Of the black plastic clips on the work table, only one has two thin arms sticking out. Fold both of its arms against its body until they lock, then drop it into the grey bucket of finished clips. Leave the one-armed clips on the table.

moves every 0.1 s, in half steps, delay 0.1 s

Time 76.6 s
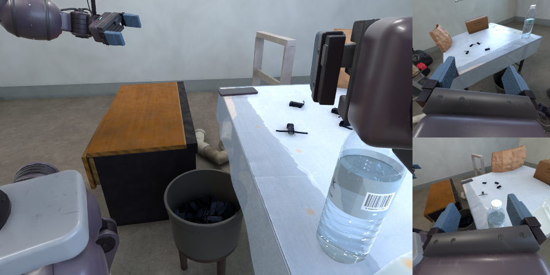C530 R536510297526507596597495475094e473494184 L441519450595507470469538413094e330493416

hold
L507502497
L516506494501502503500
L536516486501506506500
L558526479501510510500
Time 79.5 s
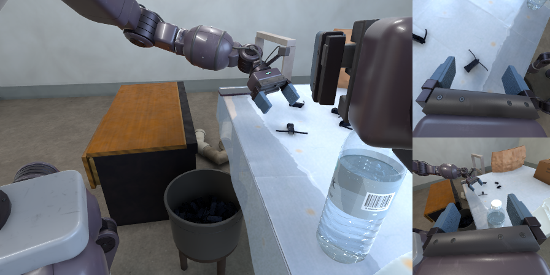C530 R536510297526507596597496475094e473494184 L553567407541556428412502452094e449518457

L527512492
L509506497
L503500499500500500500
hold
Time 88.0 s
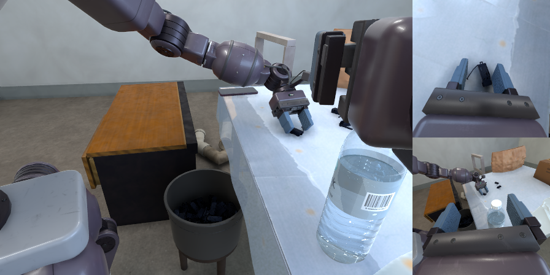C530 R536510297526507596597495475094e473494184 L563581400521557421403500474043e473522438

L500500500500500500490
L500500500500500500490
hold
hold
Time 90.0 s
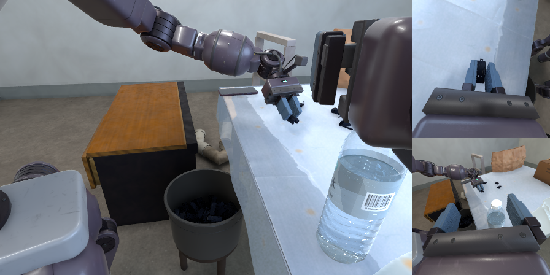C530 R536510297526507596597495475094e473494184 L556571399521557421403500474019e464520448

L422500494
L406500490502500501500
L397500488502500501500e418484546
L395498487502502501500e419480545
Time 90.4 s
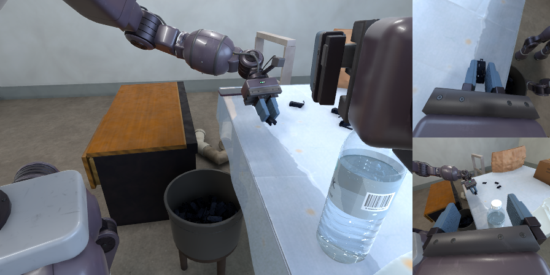C530 R536510297526507596597495475094e473494184 L541571397521559422403500474019e450520455

L395500487502502501500
L395510487503500502500
L399520490
L405540491502502501500
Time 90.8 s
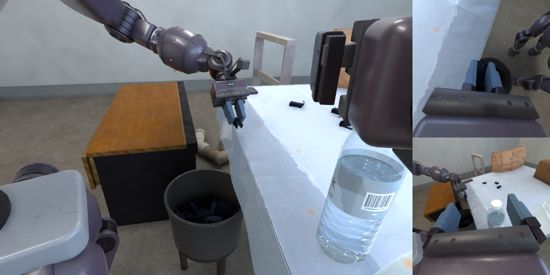C530 R536510297526507596597495475094e473494184 L516571395521561423404500474019e433515464

L416558492503502502500
L434576494
L452590496504500501500
L469602499
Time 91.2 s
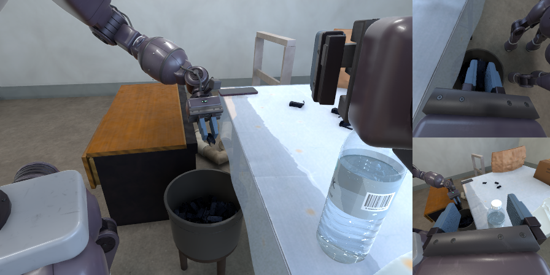C530 R536510297526507596597495475094e473494184 L499585393520562424403500474019e420517464

L483604500504500501500
L490598501
L494586501
L496564502
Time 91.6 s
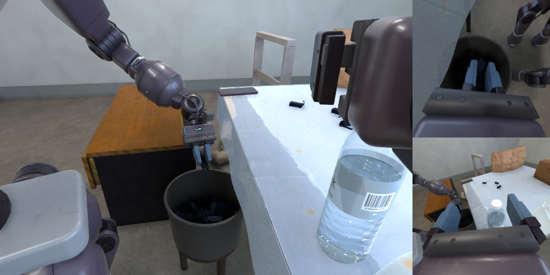C530 R536510297526507596597495475094e473494184 L496604393520563425403500474019e418527456

L497540501502500501500
L499518502
hold
hold
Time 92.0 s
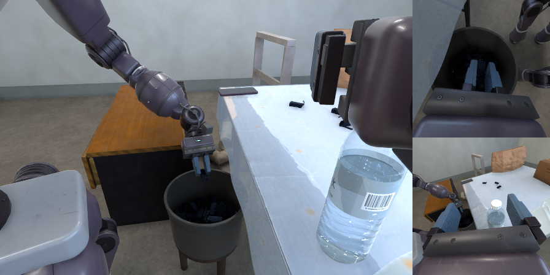C530 R536510297526507596597495475094e473494184 L495614393519564426403500475019e419533451

hold
L500500500500500500540
L500500500500500500540
L500500500500500500540
L501500498500500500532
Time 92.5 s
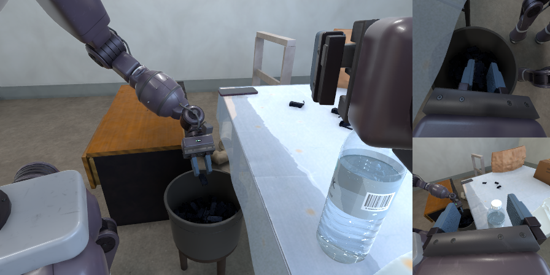C530 R536510297526507596597495475094e473494184 L495614393519564426403500475027e419532451

hold
hold
L499498502500500500535
L499488502
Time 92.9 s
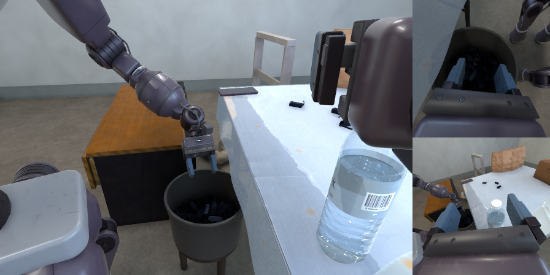C530 R536510297526507596597495475094e473494184 L495614393519564426403500475059e420533451

L496474499
L492452497e493466529
L489434498
L488422499
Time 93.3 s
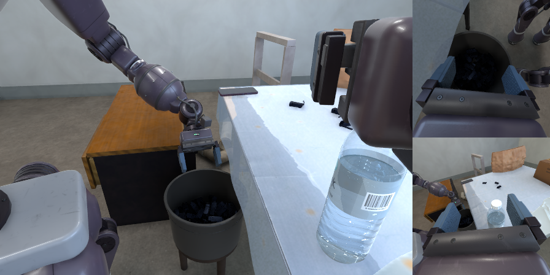C530 R536510297526507596597495475094e473494184 L494606393519564426403500474094e418529455

L485428497500500500500
L489444498
L494464498
L498484499
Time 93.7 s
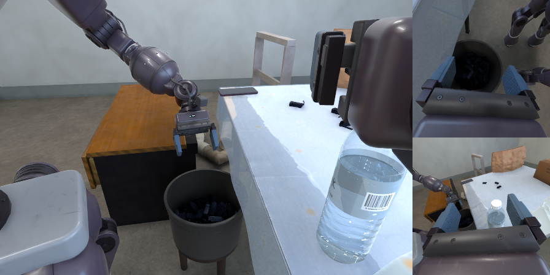C530 R536510297526507596597495475094e473494184 L491593392520565426403500474094e415519462

hold
hold
hold
hold
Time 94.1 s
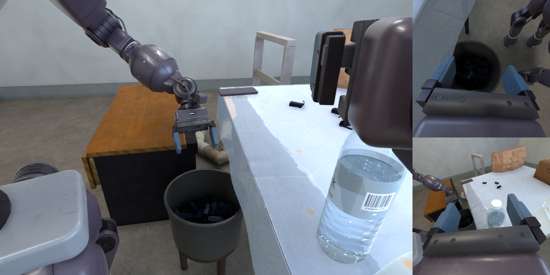C530 R536510297526507596597495475094e473494184 L491591392520564426403500474094e415518463

hold
hold
hold
hold
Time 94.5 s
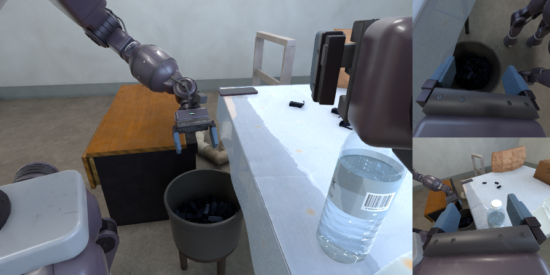C530 R536510297526507596597495475094e473494184 L491591392520564426403500474094e415518463

done
